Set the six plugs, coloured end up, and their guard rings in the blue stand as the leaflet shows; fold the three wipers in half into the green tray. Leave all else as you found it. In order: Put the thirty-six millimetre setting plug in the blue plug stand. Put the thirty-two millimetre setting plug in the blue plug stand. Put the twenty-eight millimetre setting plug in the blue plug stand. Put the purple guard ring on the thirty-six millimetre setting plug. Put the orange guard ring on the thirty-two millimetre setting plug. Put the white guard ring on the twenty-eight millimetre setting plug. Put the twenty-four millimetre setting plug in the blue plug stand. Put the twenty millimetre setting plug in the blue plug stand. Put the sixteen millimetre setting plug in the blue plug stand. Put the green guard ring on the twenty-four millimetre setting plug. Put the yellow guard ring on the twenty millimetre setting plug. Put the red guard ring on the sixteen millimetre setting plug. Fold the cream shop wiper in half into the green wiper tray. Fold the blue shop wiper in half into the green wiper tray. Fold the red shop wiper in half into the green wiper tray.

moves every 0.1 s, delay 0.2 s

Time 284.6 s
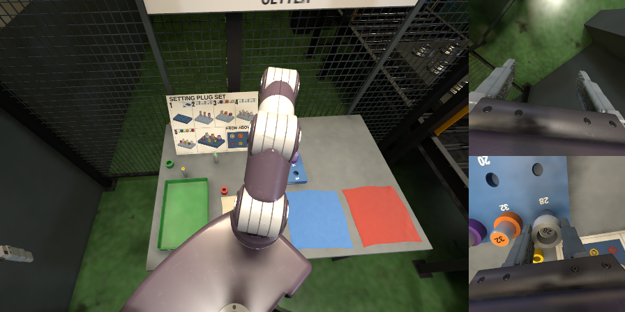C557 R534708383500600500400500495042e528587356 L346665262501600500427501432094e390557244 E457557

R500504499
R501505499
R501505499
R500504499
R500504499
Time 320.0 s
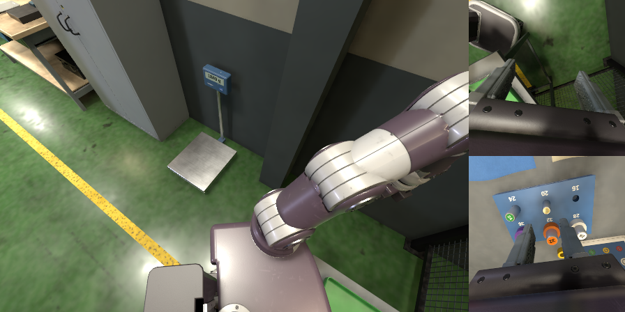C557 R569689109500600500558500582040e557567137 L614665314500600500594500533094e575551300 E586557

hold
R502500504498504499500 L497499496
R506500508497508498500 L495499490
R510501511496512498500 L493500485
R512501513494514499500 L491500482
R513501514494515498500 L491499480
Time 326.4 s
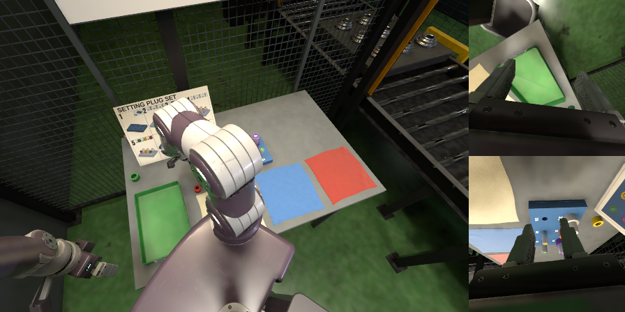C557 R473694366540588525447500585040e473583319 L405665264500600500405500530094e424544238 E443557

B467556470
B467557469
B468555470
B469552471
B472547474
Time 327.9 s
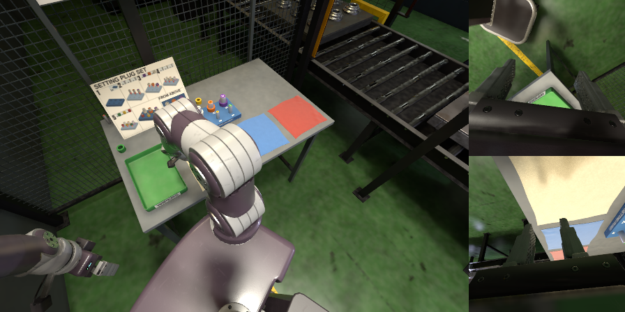C557 R471694367539588525447500585040e467583322 L404665265499600499405500530094e419544240 E443557

B540540500
B543544500
B546547499
B548548499
B547547500
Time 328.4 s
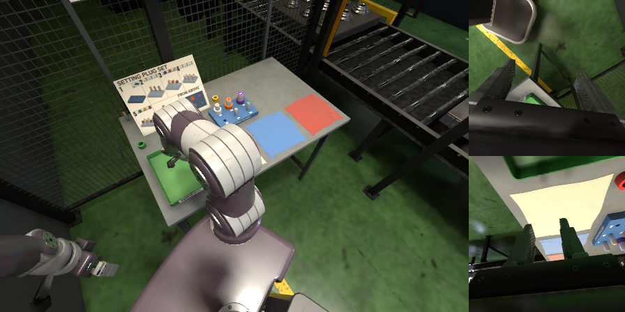C557 R472694367540588525447500585040e468583323 L405665265500600500404500530094e420544242 E443557

B546546500
B543544500
B540541500
B535535500
B529529500
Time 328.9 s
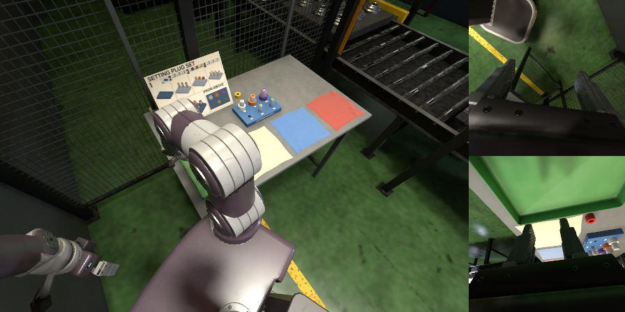C557 R473694367540588525447500585040e470583323 L406665266500600500405500530094e422544242 E443557

B522522500
B514514500
B507507500
hold
hold
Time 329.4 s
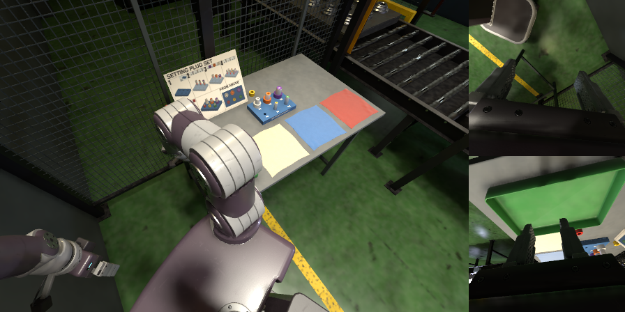C557 R474693367540588525447500585040e474583324 L406665265500600500405500530094e426544242 E443557

hold
hold
hold
hold
hold
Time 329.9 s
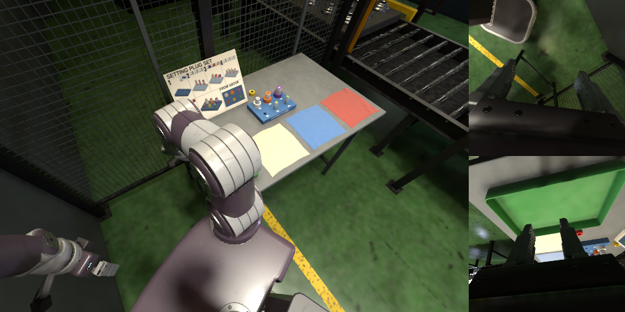C557 R472694367540588525447500585040e471583324 L405665266500600500405500530094e423544242 E443557

hold
hold
hold
B503500500
B511500500
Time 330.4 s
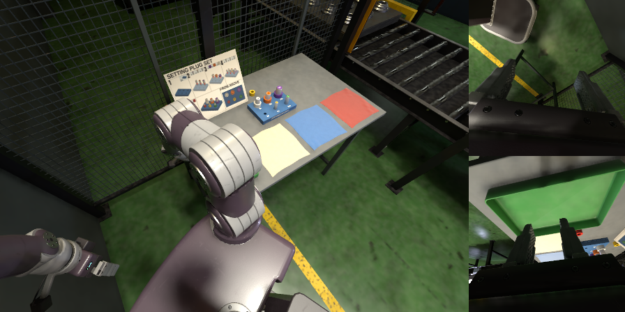C557 R473694367540588525447500585040e472583324 L405665266500600500405500530094e424544242 E443557

B520499500
B528498500
B537498500
B544498500
B550498499
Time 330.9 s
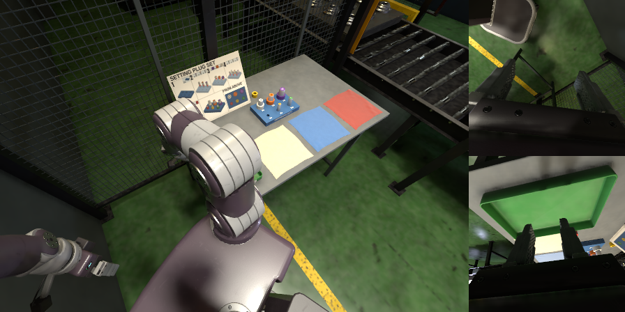C557 R472693368540588525447499585040e469583326 L405665266500600500405500530094e421544245 E443557

B555497499
B560497500
B563497500
B564497500
B565497499
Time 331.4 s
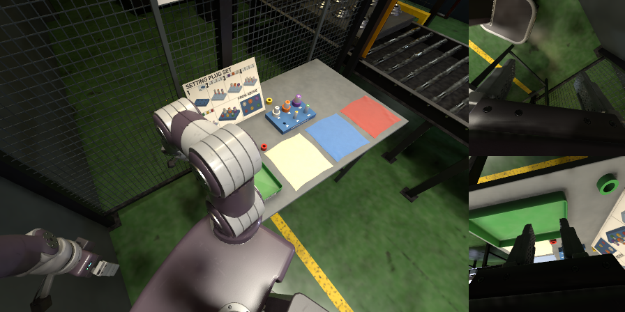C557 R472694367540588525447500585040e469583326 L405665266500600500405500530094e420544245 E443557

B564497499
B562497500
B558497500
B554498500
B548498500
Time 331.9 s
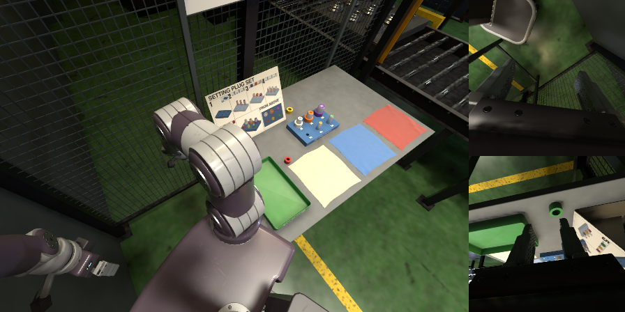C557 R473694367540588525447500585040e470583325 L406665265500600500405500530094e422544244 E443557

B541498500
B532498499
B524499499
B516499500
hold
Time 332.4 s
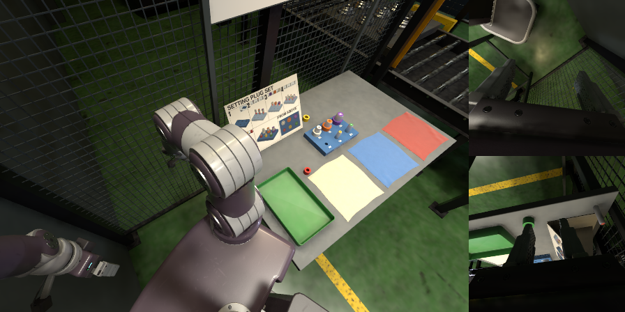C557 R474694367540588525447500585040e473583323 L406665265500600500405500530094e425544242 E443557

hold
hold
hold
hold
hold
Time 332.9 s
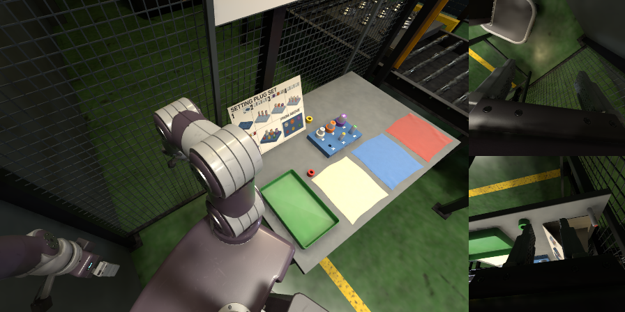C557 R473693367540588525447500585040e471583324 L405665265500600500405500530094e423544243 E443557

R500501509500499499500
R502502519501497499500
R503503528501496499500
R502504536502495499500
R501505540502495498500
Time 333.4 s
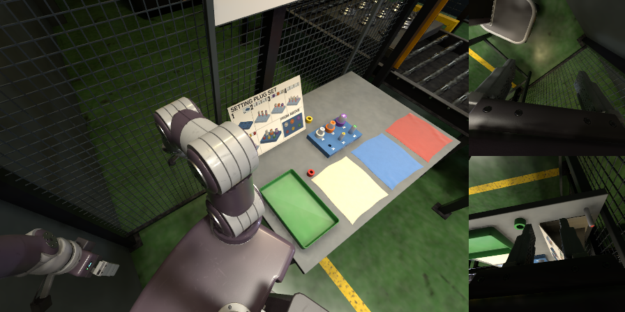C557 R473695373540588526445500584040e472586328 L405665266500600500405500530094e424544242 E443557

R501505540502494498500
R502505539502494498500
R503506539502494498500
R508509537502496499500
R513511532
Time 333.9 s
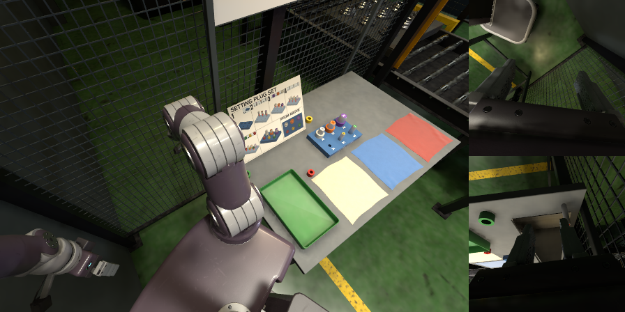C557 R474698394541586532438501578040e472595339 L405665265500600500405500530094e424544242 E443557

R513510525
R510507516501499500500
R505502507
hold
hold
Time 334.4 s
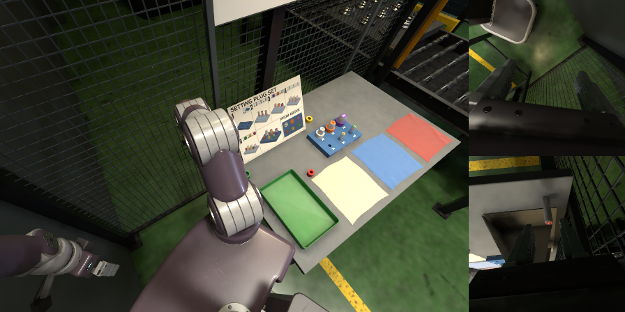C557 R479704408540585533436501576040e474602346 L405665265500600500405500530094e424544242 E443557

R500499499
hold
R501500499
R503504501
R506509504
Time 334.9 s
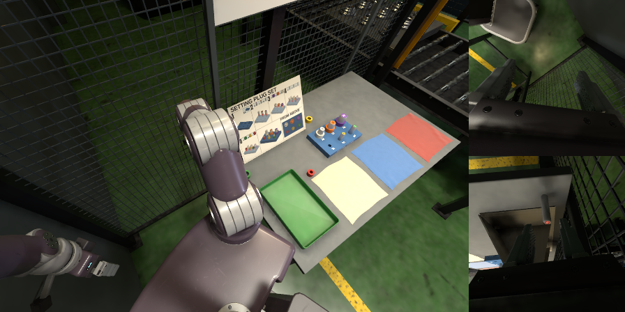C557 R479704408540585534435500576040e474603346 L405665265500600500405500530094e424544242 E443557

R509514507
R512519508
R512521509501500500500
R511520508
R509516506
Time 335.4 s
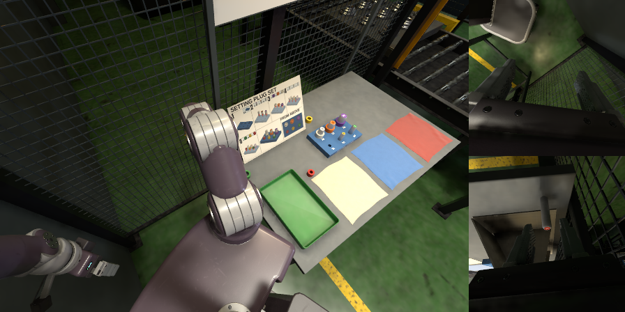C557 R484712412540585534436500576040e477611349 L405665265500600500405500530094e424544242 E443557

R506510504
R503504501
hold
hold
hold
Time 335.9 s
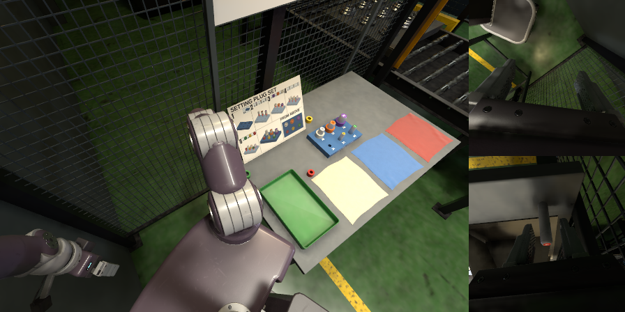C557 R487718415541585534436500576040e478617351 L405665265500600500405500530094e424544242 E443557

hold
hold
R500499499500500500460
hold
hold
hold
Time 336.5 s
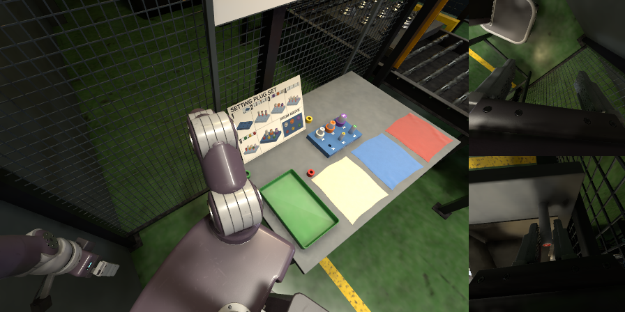C557 R487718415541585534435500576015e478617351 L405665265500600500405500530094e424544242 E443557

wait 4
R500498499
hold
hold
hold
R498489497
R496479495
R492472491
R489469486500500500500
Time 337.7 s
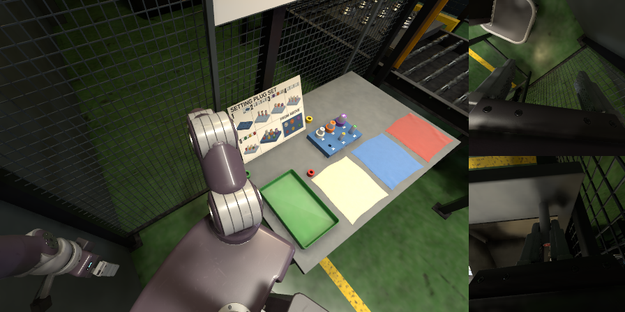C557 R486716414540585535435500576015e478613350 L405665265500600500405500530094e424544242 E443557

R485472479
R483478473
R483482469
R484484466
R487487464
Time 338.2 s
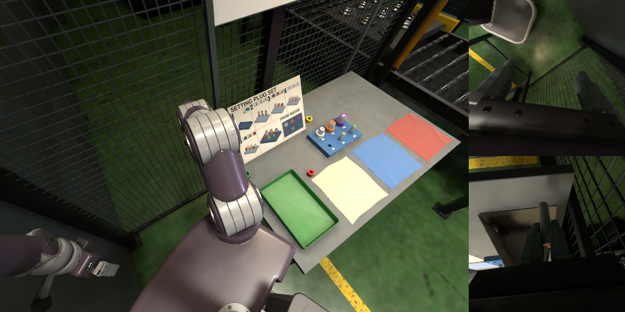C557 R479702405540585535435499576015e474599342 L405665265500600500405500530094e424544242 E443557

R490489462
R494491460
R497493459
R499494459e498485480 Le500501500
R499494460e496484484 Le500500499
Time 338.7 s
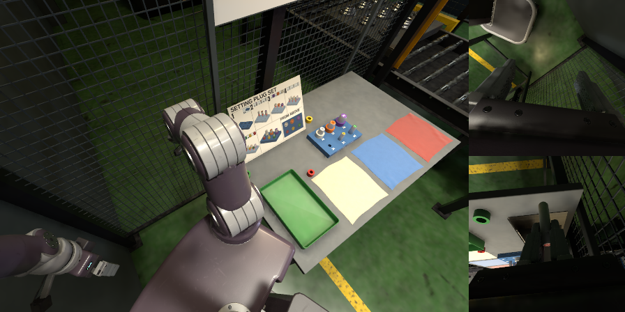C557 R473697386540585535435499576015e472590330 L405665265500600500405500530094e424544242 E443557

R499495467e496487488
R499497477e496491493 Le498499501
R500498488
hold
R501499499
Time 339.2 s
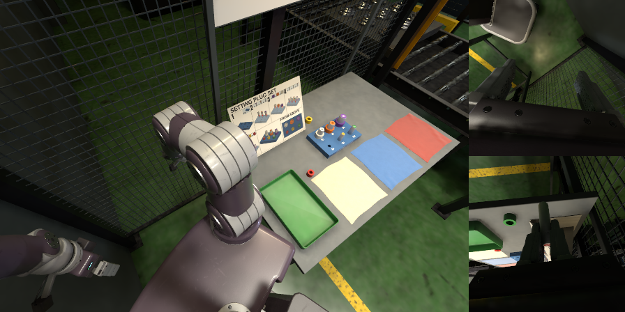C557 R472695370540585535435500576015e470585324 L405666266500600500405500530094e423545243 E443557

hold
hold
hold
B498500500
B491500500
B482501500
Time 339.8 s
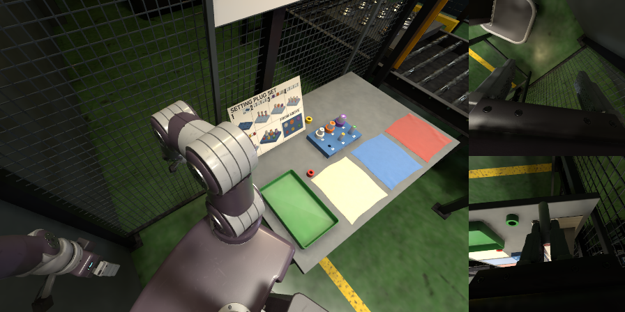C557 R472695370540585535435500576015e470585324 L405666266500600500405500530094e424545242 E443557

B472501500
B462502500
B454502501
B447502501
B441502500
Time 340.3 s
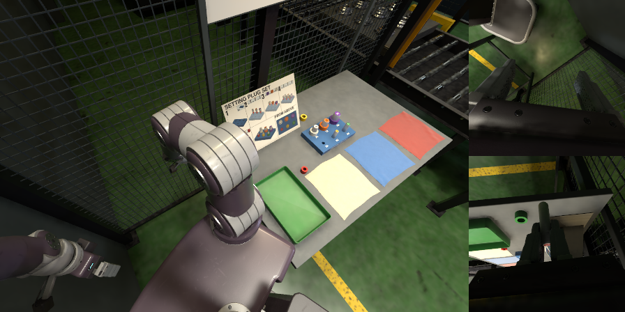C557 R473696369540585534435500576015e474585321 L406666265500600500405500530094e427545240 E443557

B436503500
B434503501
B432503501
B431503500
B432503500
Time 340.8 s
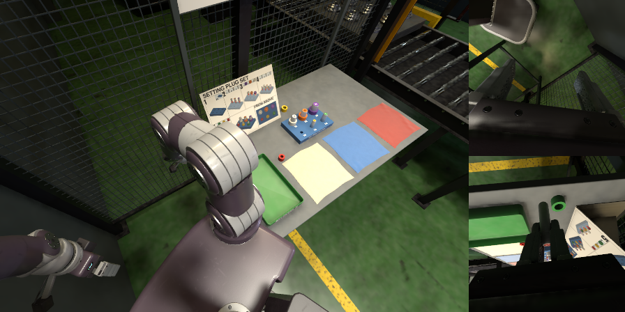C557 R472695370540585535435500576015e473585321 L406666265500600500405500530094e427545240 E443557

B435503501
B439502501
B444502500
B451502500
B460502500
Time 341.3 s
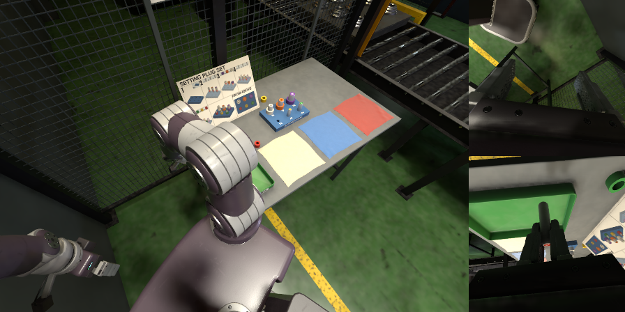C557 R472695370540585535435500576015e472585323 L405666266500600500405500530094e425545242 E443557

B468501500
B477501500
B486501501
B494499500
B494494500
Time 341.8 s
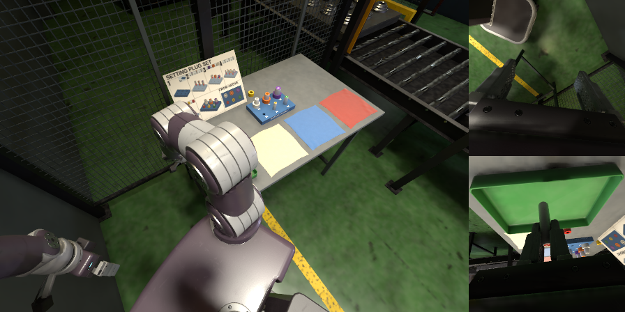C557 R471695370540585535435499576015e469585324 L405666266500600500405500530094e423545243 E443557

B489486500
B481478500
B474471500
B467465500
R504499500500500501500 B462459500
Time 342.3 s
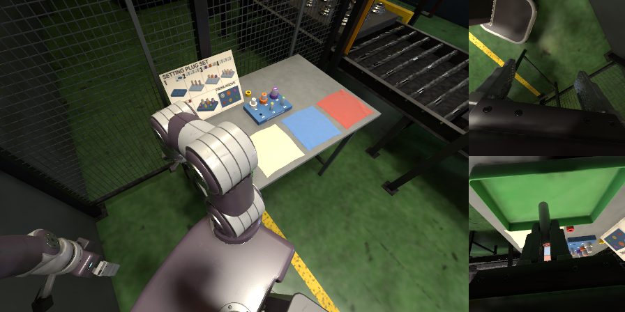C557 R474695370541584535435500576015e475585324 L407666265501600500405501530094e429545243 E443557

R501499500 B459455501
B456452501
B455451500
B455451500
B456451500
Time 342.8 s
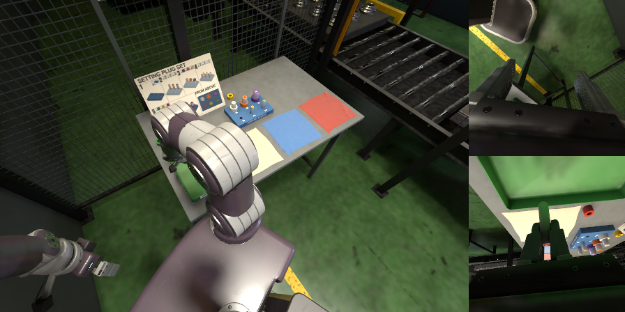C557 R472695370540585534435500576015e474585325 L406666265500600500405500530094e427545244 E443557

B458454500
B462459500
B467464500
B473470500
B479477500
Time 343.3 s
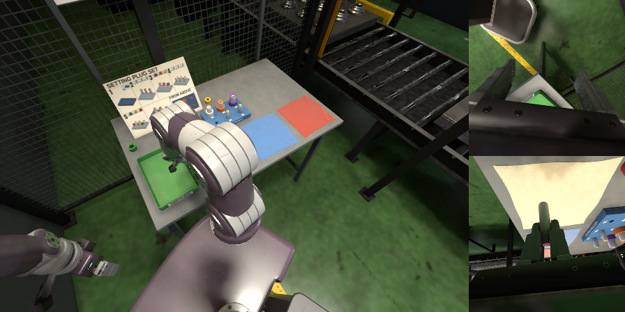C557 R471695369540585534435499576015e471585324 L405666265500600500405500530094e424545243 E443557

B486485500
B493493500
hold
hold
hold
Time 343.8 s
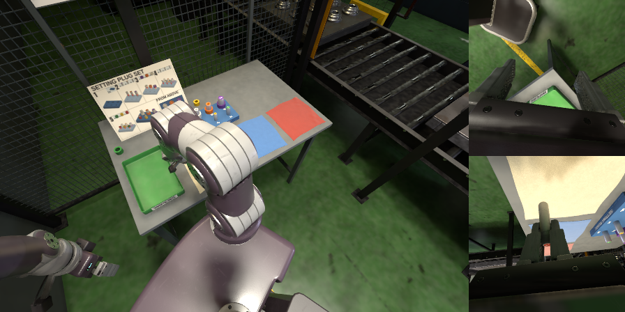C557 R471695369540585534435499576015e468585323 L404666265500600500405500530094e422545242 E443557

hold
hold
hold
hold
hold
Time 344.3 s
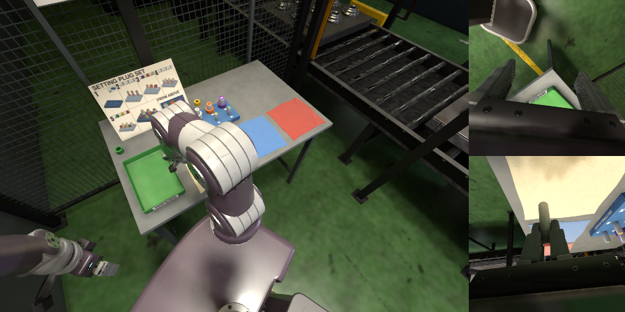C557 R472695370540585534435499576015e470585324 L405666265500600500405500530094e424545242 E443557

hold
B501496504
B504487512
B508477522
B511467531
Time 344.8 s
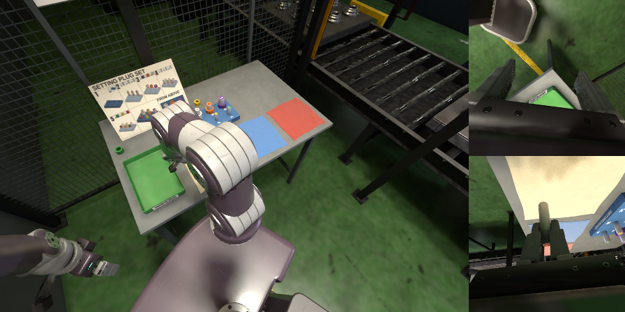C557 R472695370540585535435499576015e470585326 L405666266500600500405500530094e424545244 E443557

B514458540
B518450547
B520444553
B522440558
B523438561
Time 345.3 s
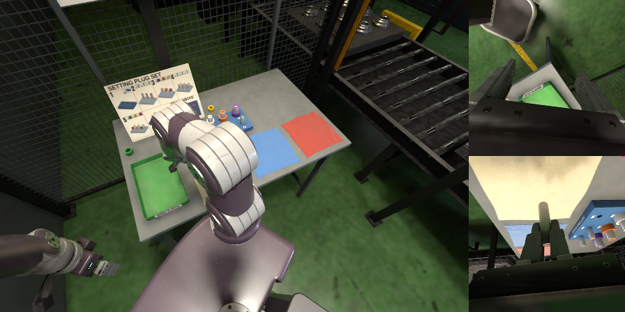C557 R472695370540585535435499576015e469585327 L405666266500600500405500530094e424545245 E443557

B523438561
B523438559
B522440557
B520446553
B517452547
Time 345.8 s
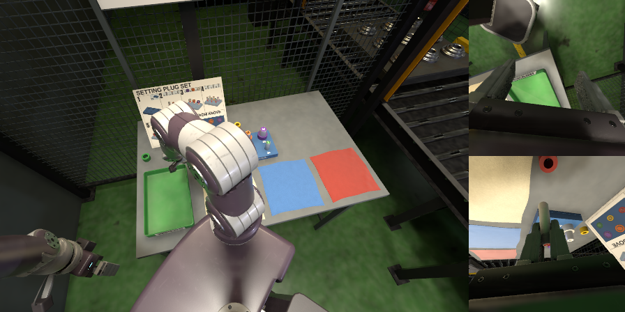C557 R472695370540585534435499576015e469585327 L405666266500600500405500530094e424545244 E443557

B514459539
B511468530
B507478521
B503489511
hold
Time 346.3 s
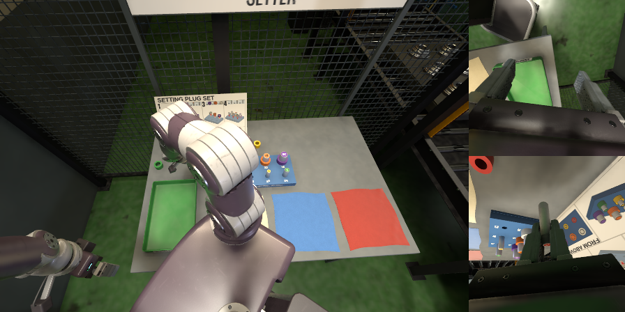C557 R472696369540585534435500576015e469585323 L405666265500600500405500530094e423545241 E443557

hold
hold
hold
hold
hold
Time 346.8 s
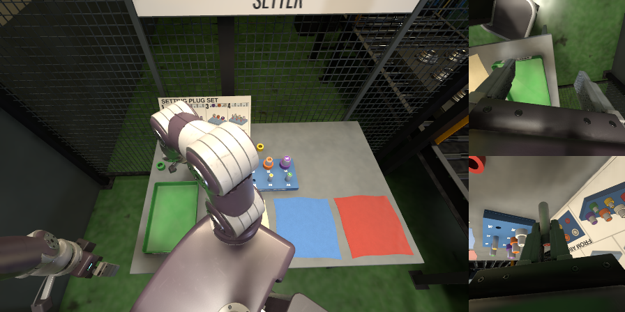C557 R472695370540585535435499576015e470585325 L405666266500600500404500530094e424545243 E443557

hold
hold
hold
R502499498 Le503503496
R509500497500503500500
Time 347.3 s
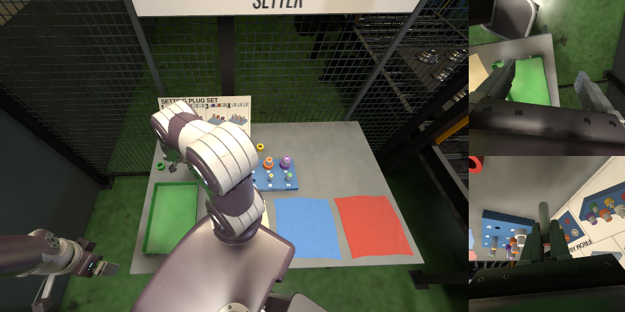C557 R472695370540585534435499576015e470585324 L405666266500600500405500530094e424545243 E443557

R519500495500507500500e504497506 Le501501497
R529500493500511500500
R535501491500514500500
R538501490500515499500
R539501489500516499500e514498508 Le500500499
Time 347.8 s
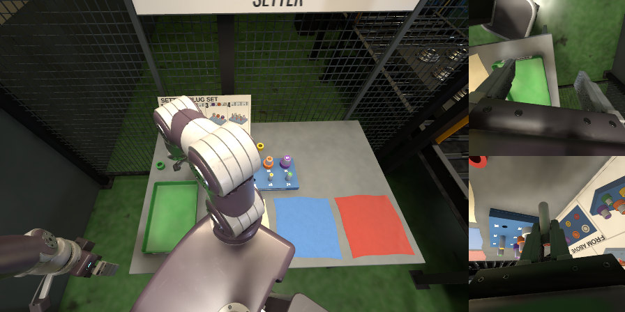C557 R481695368543585529445499584015e474583326 L405665265500600500405500530094e424544241 E443557

R538501489500515499500e513498510
R538501489500515499500e515498510 Le499499500
R538501489500515500500
R538501489500515500500
R538501490500515499500
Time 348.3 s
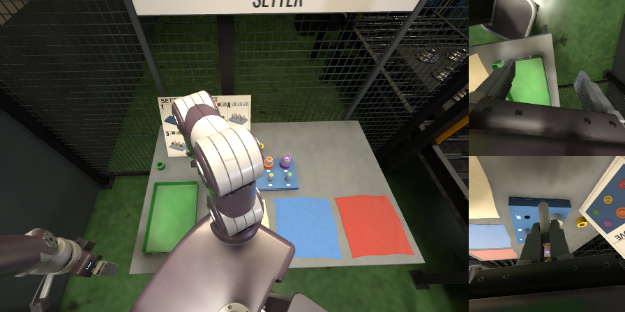C557 R502696362550585515471500596015e483582330 L405665266500600500405500530094e424545242 E443557

R538502490500514499500
R536507491500512499500
R533512494501509499500e518512511
R525514497e514513511
R516512499e510511507
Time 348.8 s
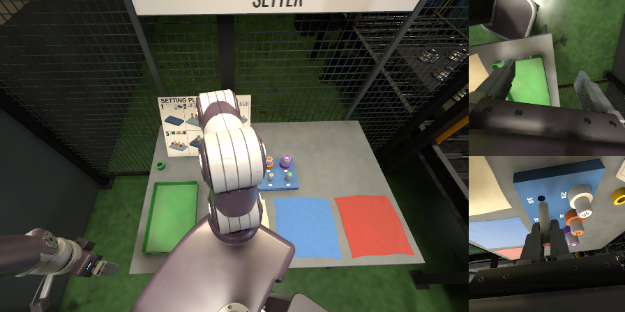C557 R521699358553585502496500600015e494585334 L405665266500600500405500530094e424545242 E443557

R508506499
R502501499
hold
hold
R500501499
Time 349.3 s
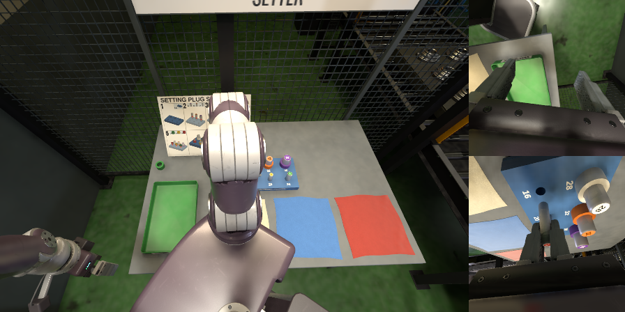C557 R527703357553585501498500600015e497587336 L405664266500600500405500530094e424544241 E443557

R499504499
R498507498
R498509498
R498508498500500500500
R498504498
